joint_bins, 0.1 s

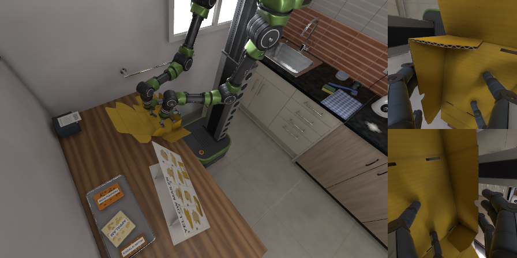R joints -19 20 75 -1 -96 -155, 463 -53 904, -66 5 -75, -75 9 66, 116, tips 0 -70 144, 12 63 147, -12 63 147. L joints -21 5 93 -2 -80 -153, 449 39 884, -38 -14 -92, 92 3 -39, 113, tips 0 67 144, 12 -63 146, -12 -63 147. Torso joints 729. Base. Camera 830 674 1834, -40 -42 -81, -81 57 11

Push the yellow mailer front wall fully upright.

121 131 124 128 129 135 236 128 130 128 128 128 128 128 128 128 136 125 132 130 127 120 224 128 128 128 128 128 128 128 128 128 128 128 128 128
